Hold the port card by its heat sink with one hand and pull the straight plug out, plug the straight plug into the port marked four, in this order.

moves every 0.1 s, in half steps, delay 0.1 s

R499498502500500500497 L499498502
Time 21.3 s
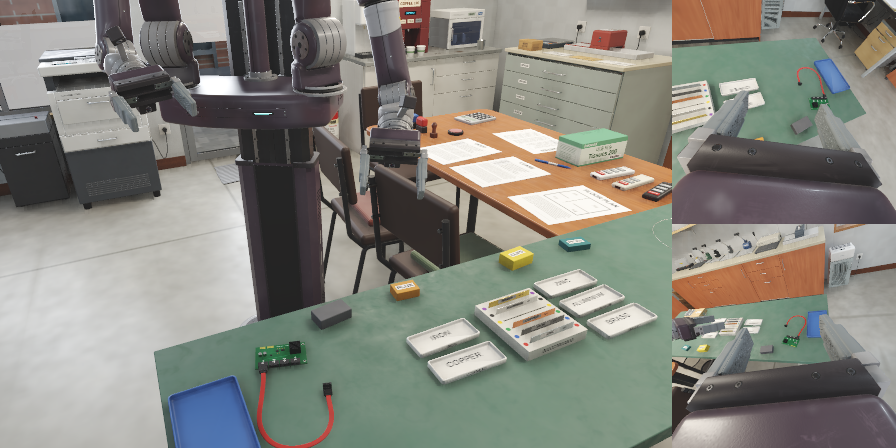C527 R427552459558534426420508440094e395469530 L525588454489555417401493509094e513492522

R504504498502504501500
R515512491506508502488
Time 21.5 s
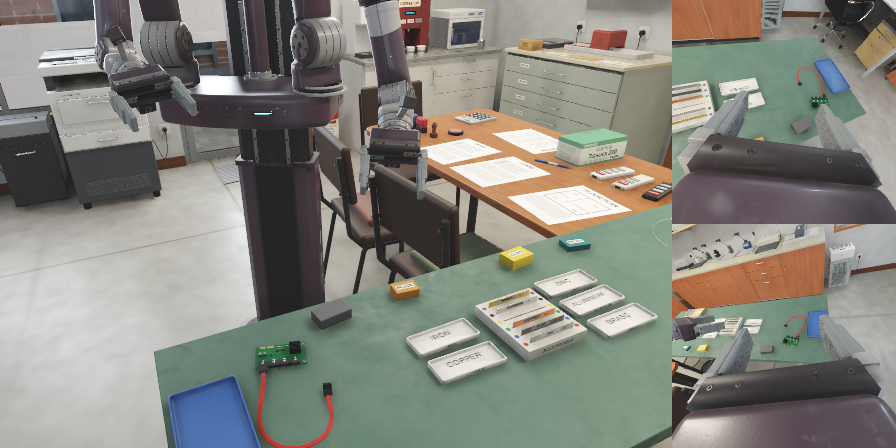C527 R427552459558534426420508441091e395469530 L525588454489555417401493509094e513492522

R533526478512514504500
R553542466516520508491
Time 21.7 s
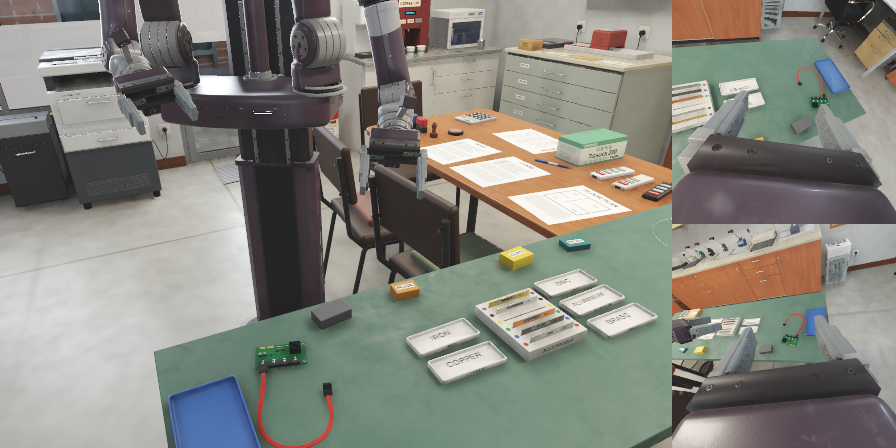C527 R429554457555537425417509444082e396469530 L524587454489555417401493509094e513492522

R566554461523524506500 L500500500500498497500
R570556459530528501491 L498500496499494492495
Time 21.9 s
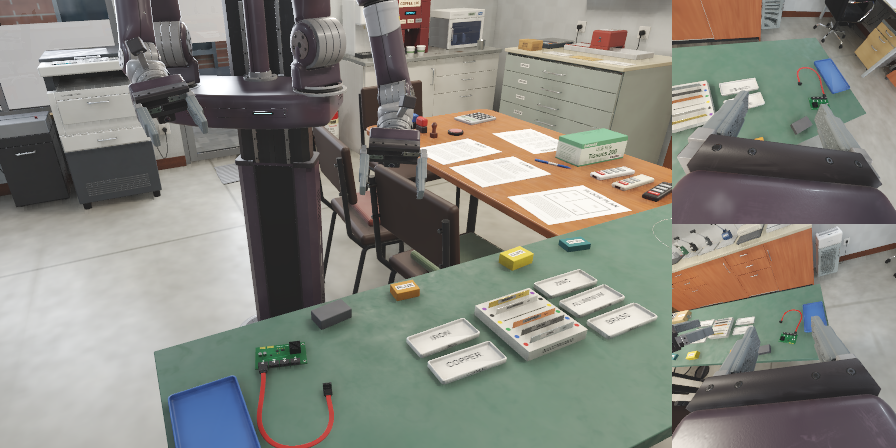C527 R436559453547544424413510452073e402470527 L524587454489555417401494509094e513492522

R571556460534528497500 L489500488501486493500
R572556463537528496491e536514481 L476504478503478500492e472494477
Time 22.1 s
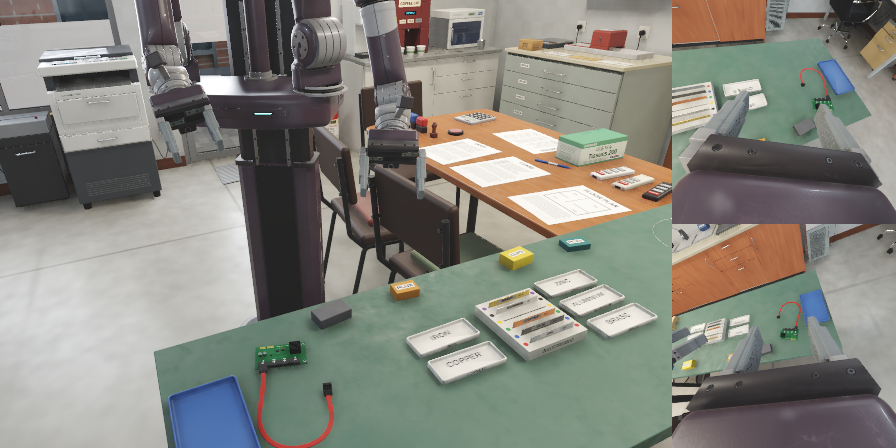C527 R444566448539553425408515463064e409473524 L524588453494555417400497505089e511492523

R571558467536518501500e556536463 L467506473505472507500e471492466
R572562468532502508493e553540450 L467508473507470511496
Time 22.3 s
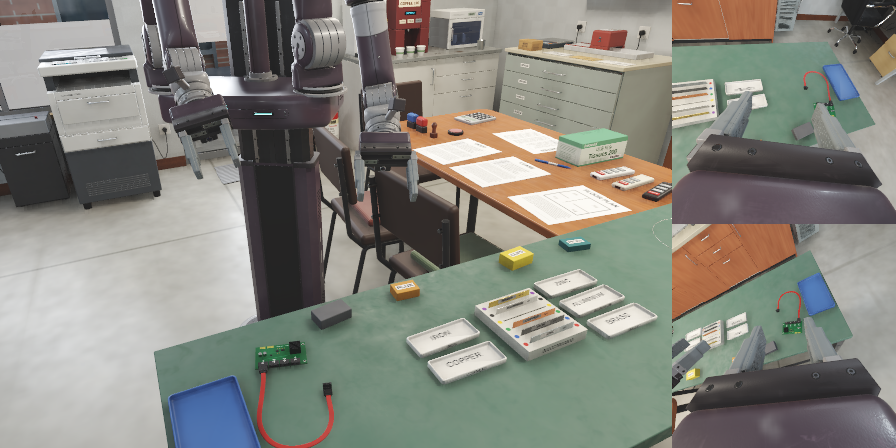C527 R452572444533563430406520474055e415477521 L521589450501557418400496496084e508492520

R562564471528494513500e526524472 L471506476506474512500e472494467
R546560478526494513500e517530483 L475506483504478514500e481494466
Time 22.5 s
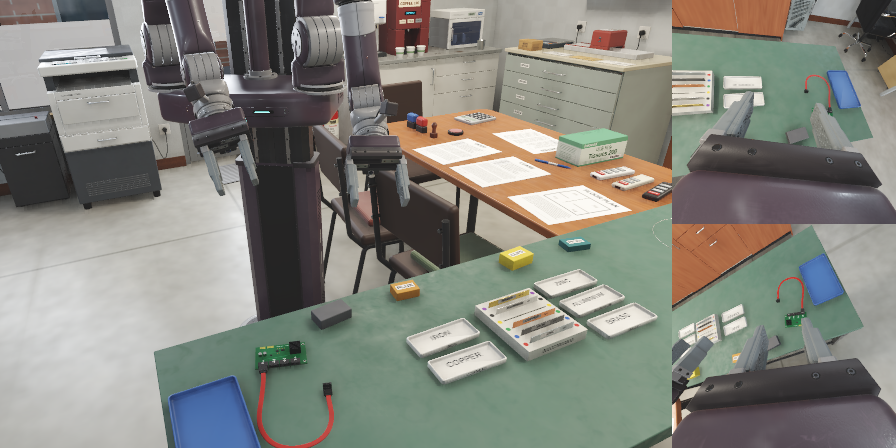C527 R460580440530572438405519476048e422481515 L518590446508559419402492485080e504491517

R541558482522494510495e515528484 L477504484504480514497e480496474
R541566484522494510500 L477504484506480515500
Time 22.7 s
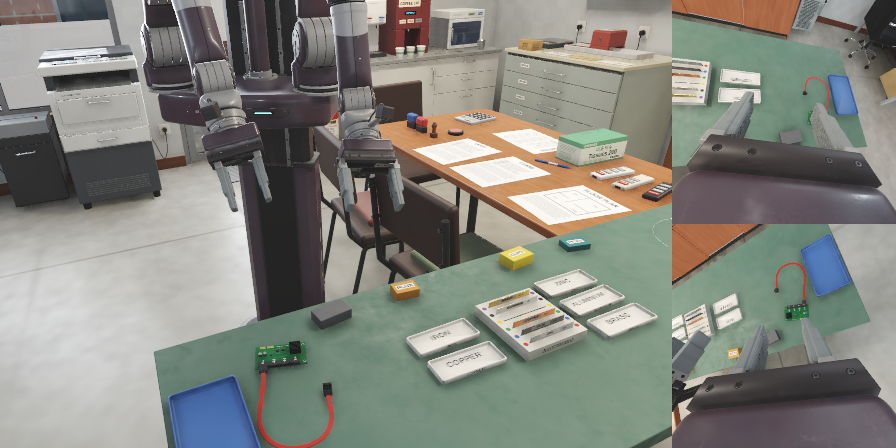C527 R465586438528579446405517475043e425487512 L516591444511561421404487476077e502491514

R539576483526494513497 L475504483505478517492
R531574487518498520500 L465508477510488513500
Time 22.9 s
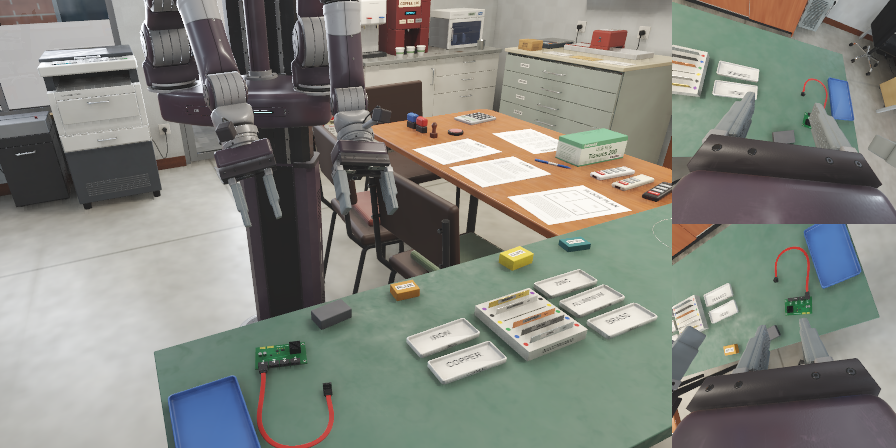C527 R469595436525585454404515475040e429494507 L513591442514563424407482468069e500490511

R520562488503504525500 L454510468518504507500
R511552486490508525497 L448510466520514504492
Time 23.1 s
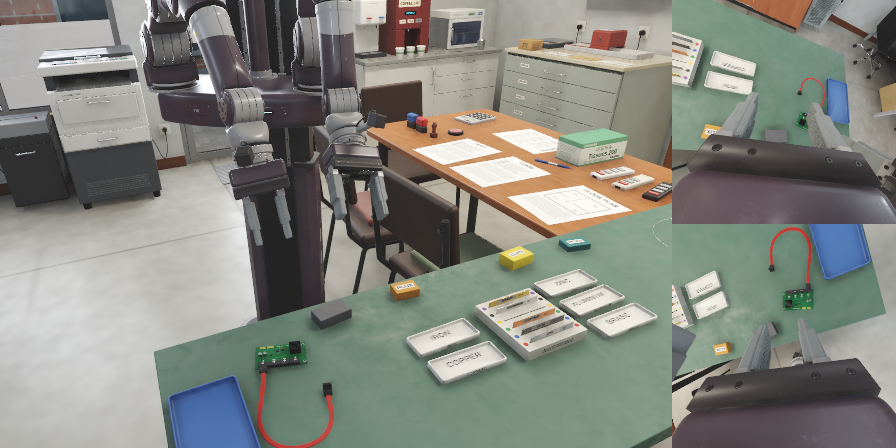C527 R473603435518590459404508475040e433503503 L509593439513567427409479465069e497490509

R508538484475512515500 L445510466520516504500
R510530482464514509500e529554518 L447512464522514502500
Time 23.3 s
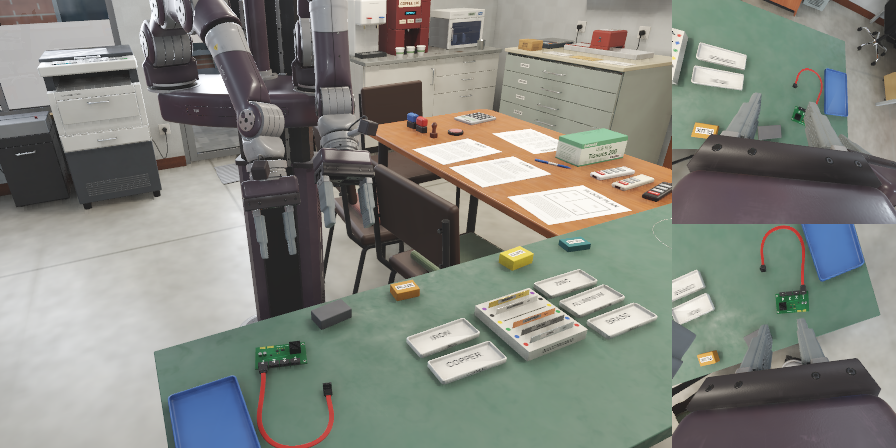C527 R474608433509589454402499478037e438510503 L504594434508573432407481468061e495490506

R512528482458512502500 L445512463523514500491
R520526482448506491500 L434510454523516500500
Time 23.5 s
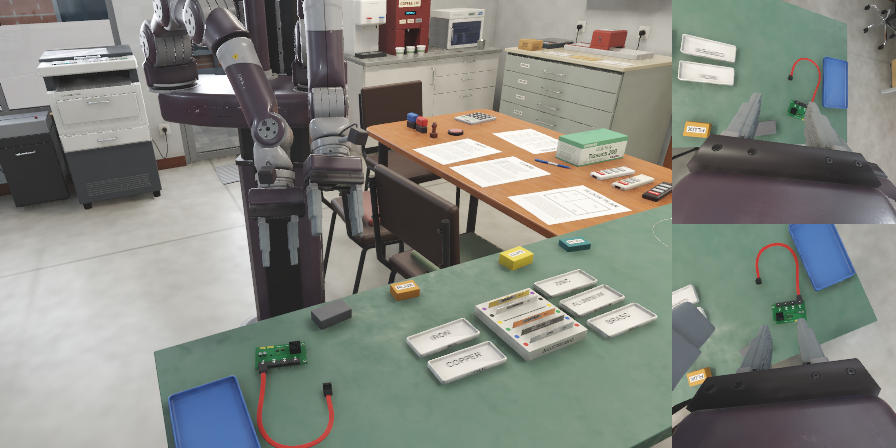C527 R474612430505582443401495484037e441516505 L499597431504579439406483472052e494491503

R497498503502500501500 L500496503498498499492
R488492511511502512500 L506494508502502494500
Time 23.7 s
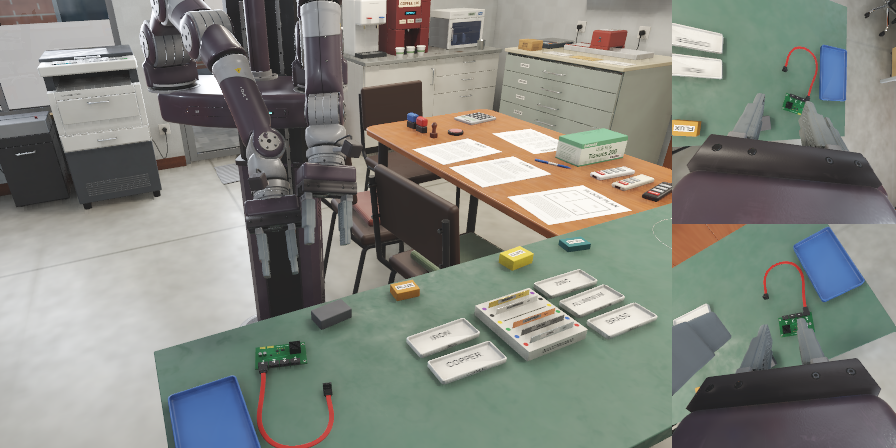C527 R476615429513576436401504485037e437523507 L494598428499580440405480475044e493493500

hold
R495494496
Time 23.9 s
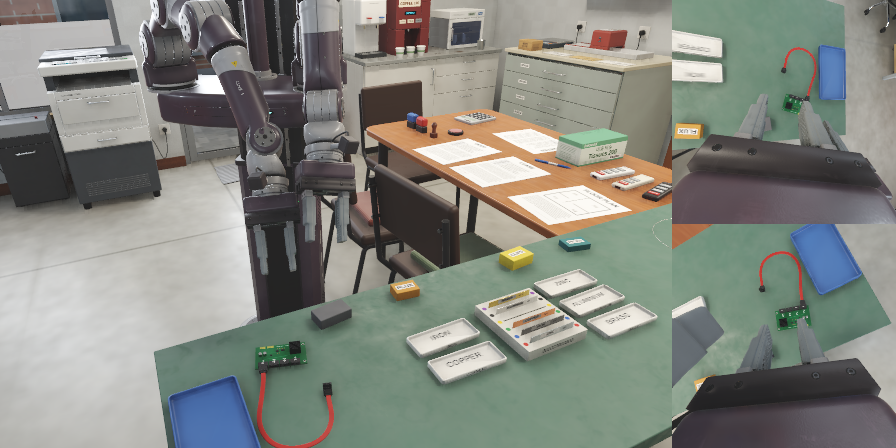C527 R474613429511579440401502486037e439518505 L495599430500581441405483475044e493492500

hold
R497494500500502503497 L502500504498500499484
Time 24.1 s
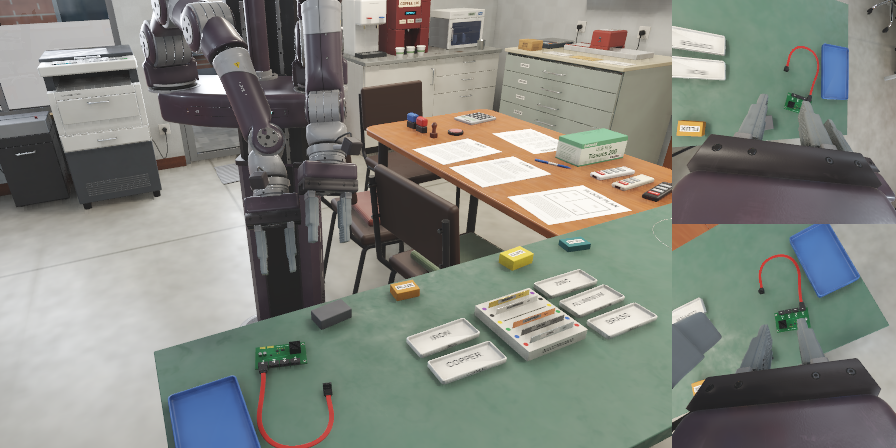C527 R474613429509579439401501486037e439519505 L496599430501582442405482474044e493492500

R497496500499502502497 L501500496501500498500
R499496502497502500500 L504502483505498497500
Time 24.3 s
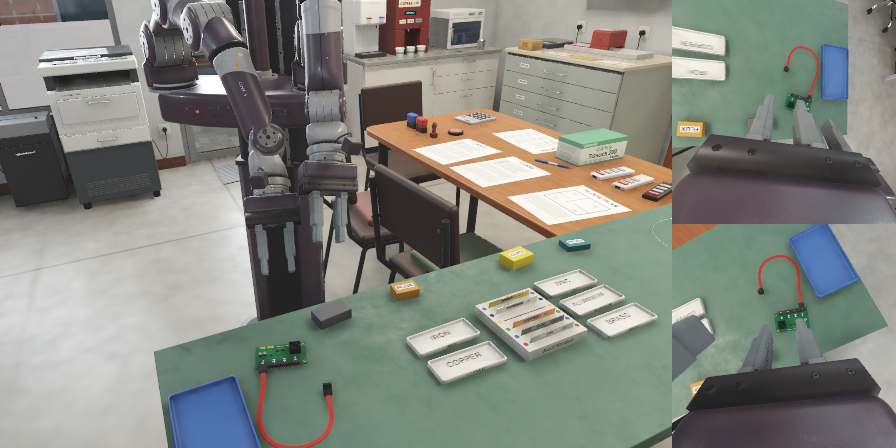C527 R474613428509578439401500486034e439519505 L496599430500582442405483475028e493492500

R502498501493502499500 L509504454510496498500
R502502501489502501500 L511506426515494497500
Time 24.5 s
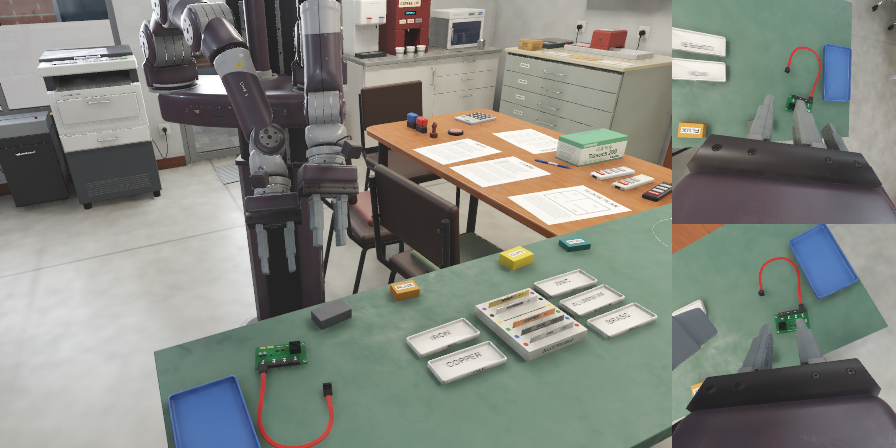C527 R474612428509577437401500486034e439520506 L496600427502583445405484473028e493493499

R504506501484500500500 L509510412520496498500
R508506499478500498500 L505510411520498501500
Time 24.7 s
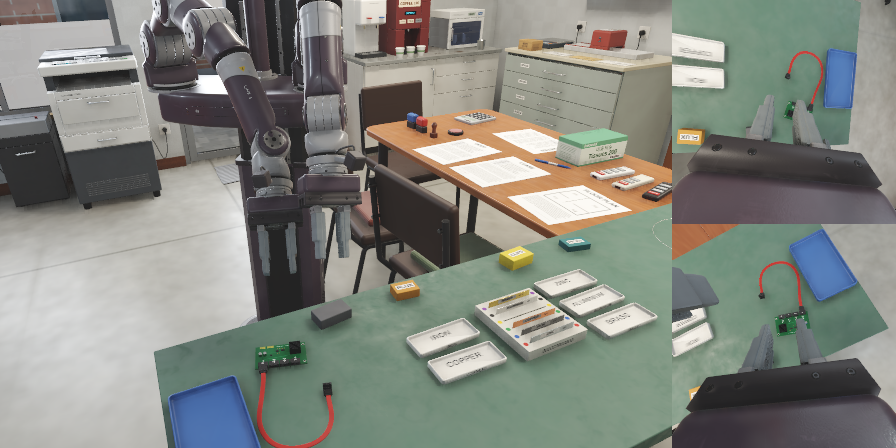C527 R474613428508574433401499487034e439522507 L497601417503587451405487471028e493497493

R508506499476502498500 L481516425518502500500
R509506502476500498500e493564533 L450522444518508500500e490532468
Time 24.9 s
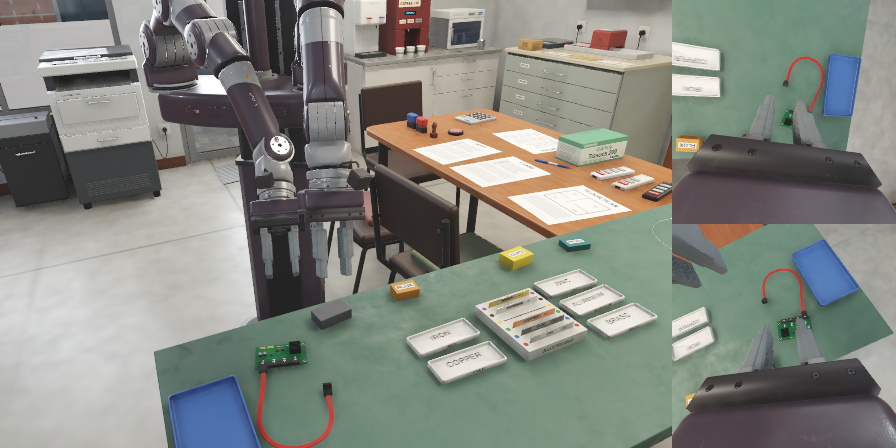C527 R476614428509568427401499487034e439527510 L497603407502591458405488470028e493502485

R507504503477500497500 L427526472520514498500
R506502502481500498500 L413530499520516498500
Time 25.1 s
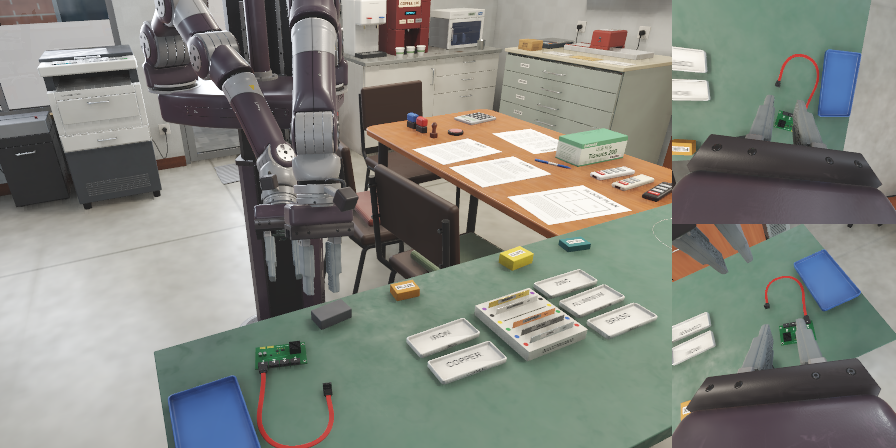C527 R477615428509562422401499487034e438533514 L491606402500594465404490473028e491508479

R503502503488500498500e505520504 L408528518518516494500
R502500504491500498500 L409528526518516491500
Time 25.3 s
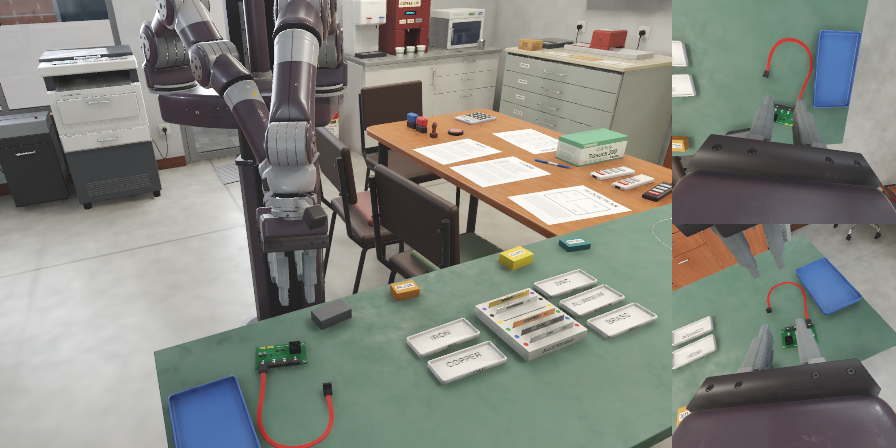C527 R477616428510557418401499487034e437538516 L481609403500596473403494478028e486513476

L428522522513512493500
L456514513508506496500
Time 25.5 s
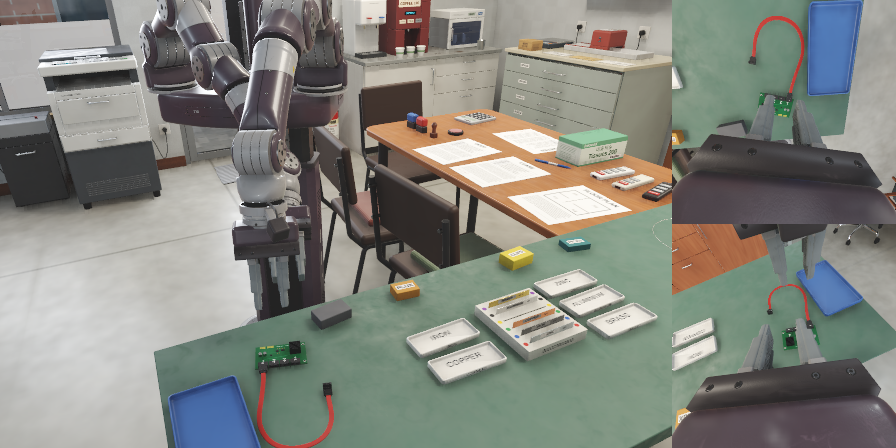C527 R478616428510555417401499487034e438539517 L471612405502598480401499484028e480516475

L478504508504504498500
hold
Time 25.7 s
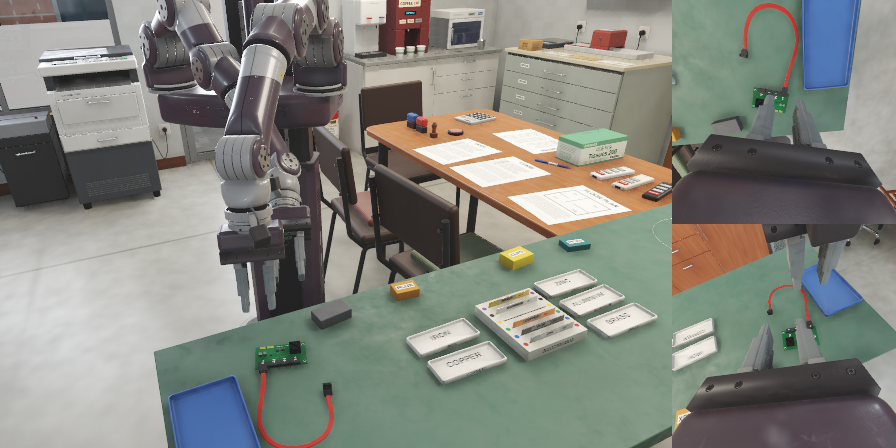C527 R478616428510554417401499487034e438539517 L467614406503598483401500486028e477519474

hold
R499498502
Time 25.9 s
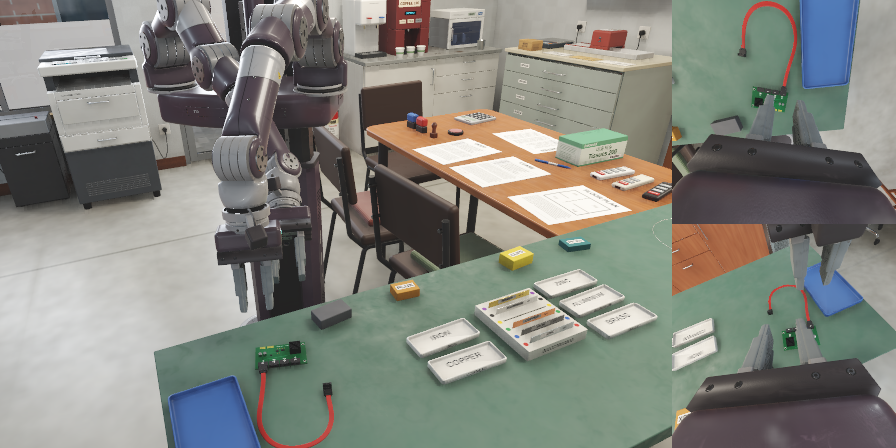C527 R478616428510554417401499487034e438539517 L467614406503598483401500486028e476519474

hold
hold
hold
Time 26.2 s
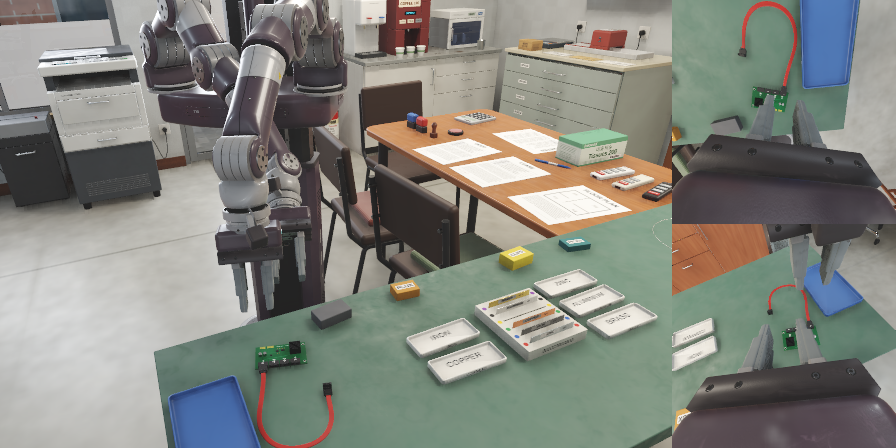C527 R478616428510555417401499487034e438540517 L467614406503598483401500486028e476519474

R497496503 L497498503
R498494506 L496496505
hold
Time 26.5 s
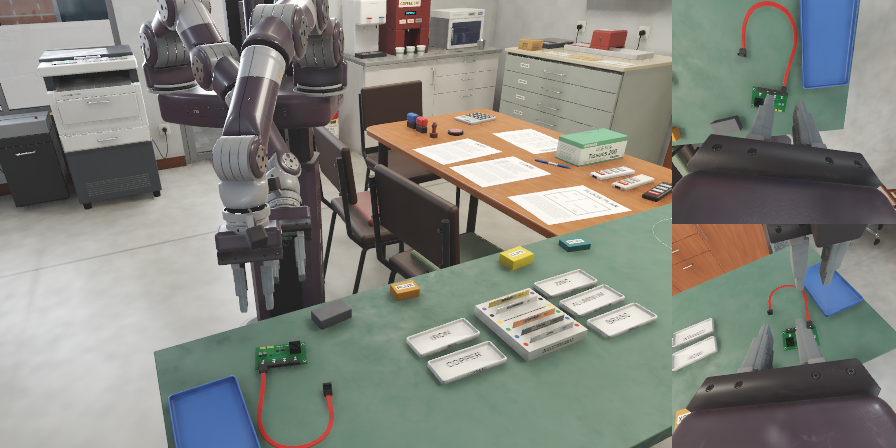C527 R478615428510554417401499487034e438539517 L467614406503598483401500486028e476519474

R497498503 L499496504
hold
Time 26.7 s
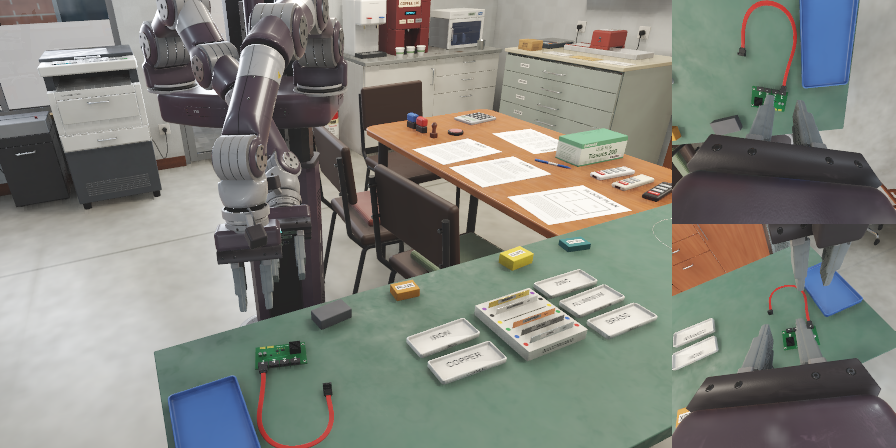C527 R478615428510554417401499487034e438539517 L467614407503598483401500486028e476519474

hold
R497500503 L499500502
R497510503e503512497 L499508502e498516499
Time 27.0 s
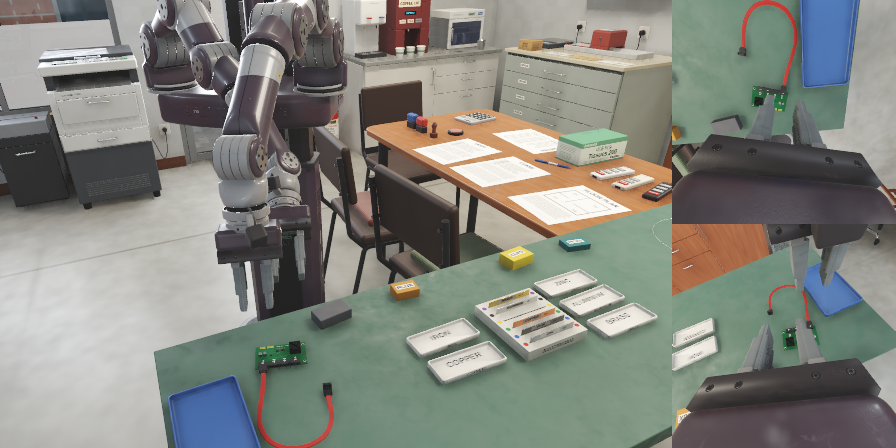C527 R478615428510555417401499487034e438539517 L467614407503598483401500486028e476519474

R499526502e503528497 L499524502e498530499
R499540502e501542498 L499540504e500544497
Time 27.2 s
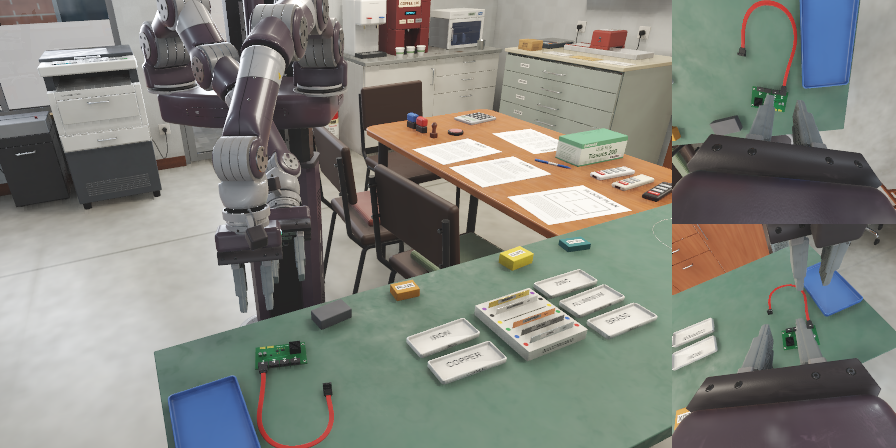C527 R478616428510554417401499487034e438540517 L467615406503598482401500486028e476520474

R499546502e501550498 L497548503e500552497
R499550502e501554498 L499550502e500554497
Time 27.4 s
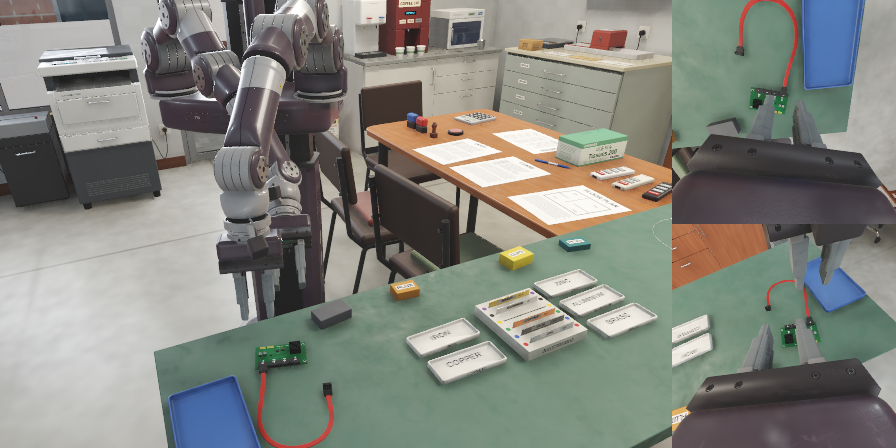C527 R478621428510555417401499487034e438545517 L467619407503598483401500486028e476524474

R500544503e501548498 L499544502e500550497
R499540504e500544500 L499540504e498546499
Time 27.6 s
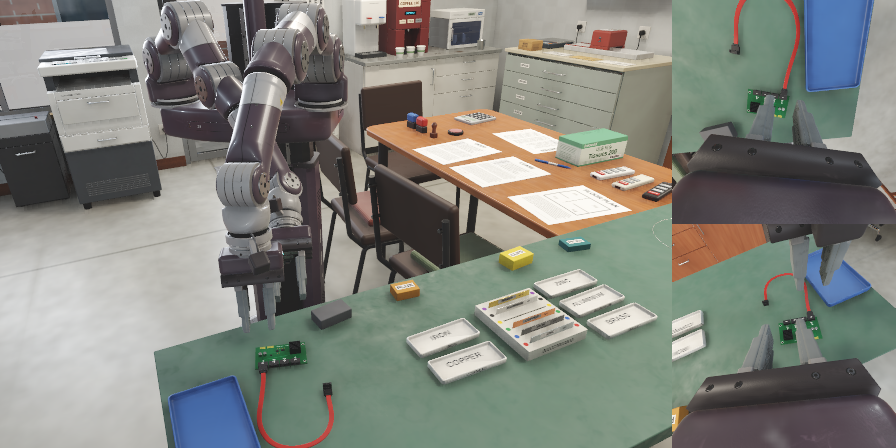C527 R478627428510555417401499487034e438550517 L467625406503598483401500486028e476530474

R497534503e500540500 L497534503e500542500
R497522503e500528500 L499522502e499534502
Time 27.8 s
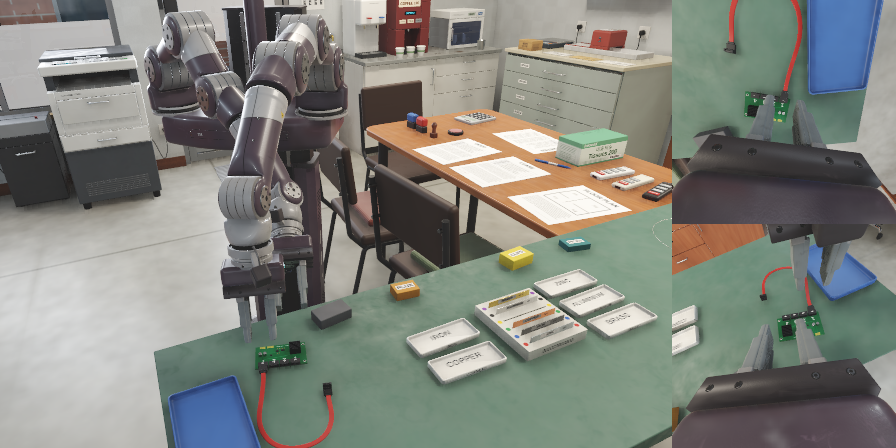C527 R478632428510555417401499487034e438555517 L467630407503598483401500486028e476535474

R499508502 L499508502e500516500
Re501504498 Le500506500
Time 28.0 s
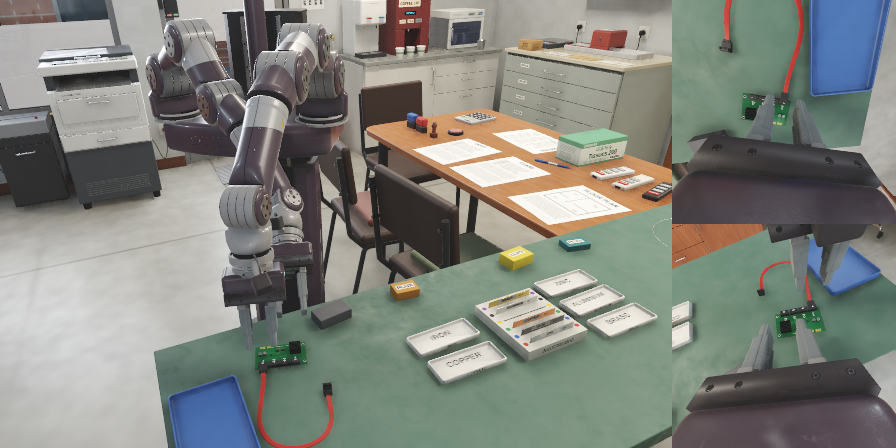C527 R478635428510554417401499487034e438559517 L467633406503598483401500486028e476539474

hold
hold
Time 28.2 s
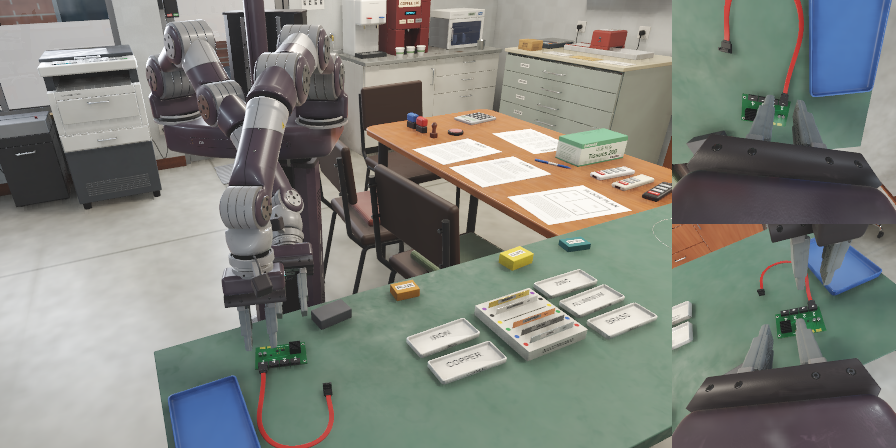C527 R478635428510554417401499487034e438559517 L467633406503598482401500486028e476539474

R499498502 L499500502
R498506496 L499508502
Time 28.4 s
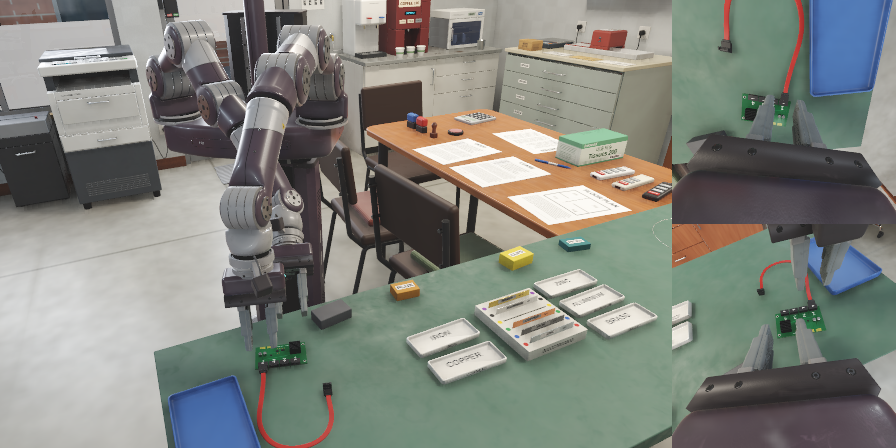C527 R478635428510554417401499487034e438559517 L467633406503598483401500486028e476539474

R500514487500500500497 L497520500500500500496
R503526474 L498538496
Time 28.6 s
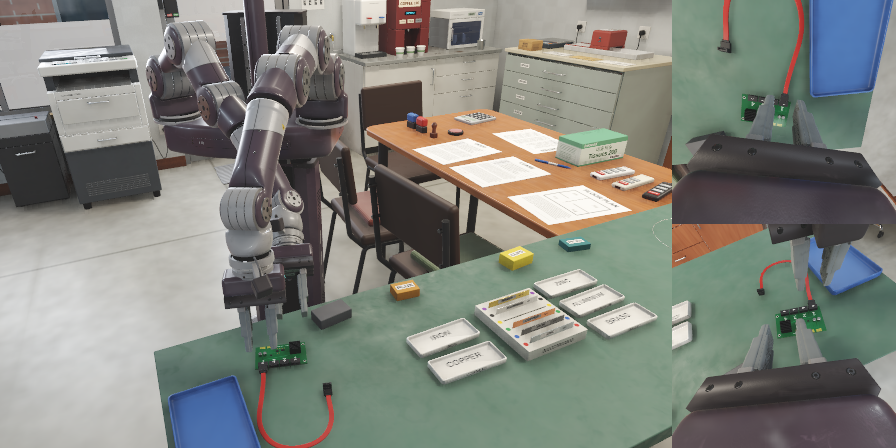C527 R478636427510555417401499487034e438560516 L467634406503598483401500486028e476540474

R503534464500498500500e508540468 L498548493e499528494
R502530468 L497544495500500500500
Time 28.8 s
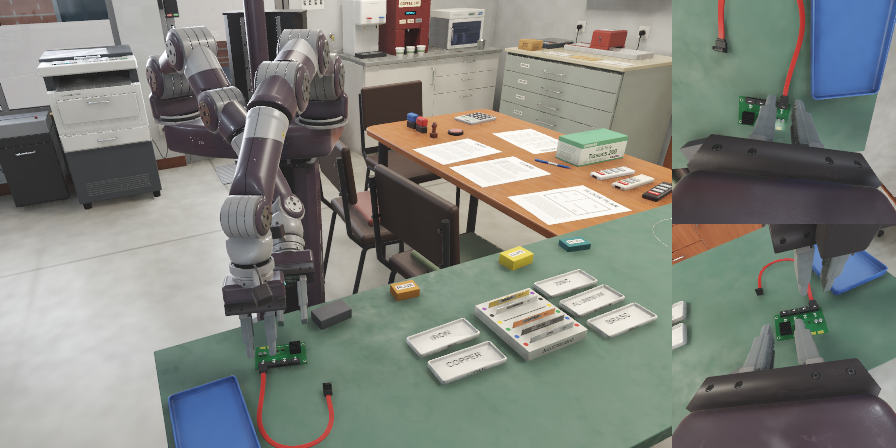C527 R478639424510555417401499488031e439563514 L467638406503598483401500486024e476544473

R500518477 L497532495
R501510483 L498520499500500500500
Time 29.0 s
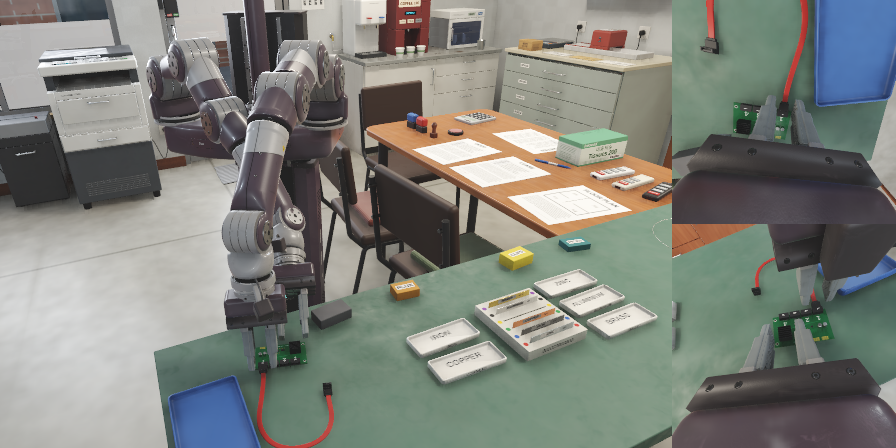C527 R479643420510555417401499487031e440567511 L467644405503599483401500486024e476548471

R500506490 L499512502
R500502497e498508499 L499506502e502524504
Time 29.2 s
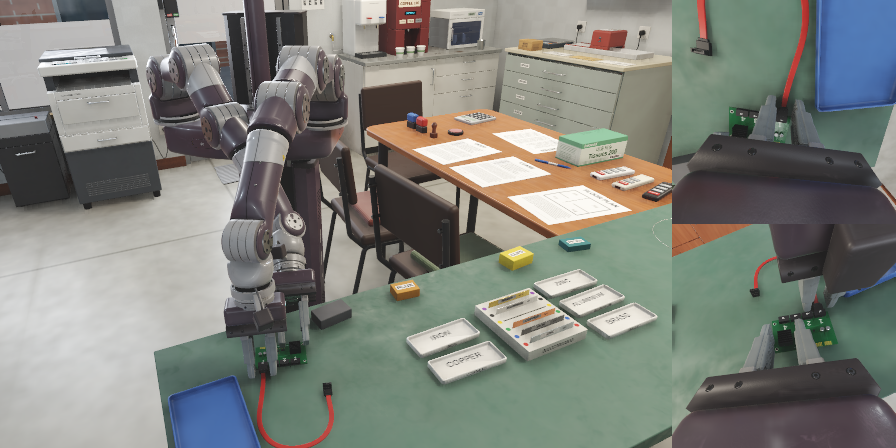C527 R479644418510555417401499487031e440570510 L467647404503599484401500486024e476551471

hold
R499498502
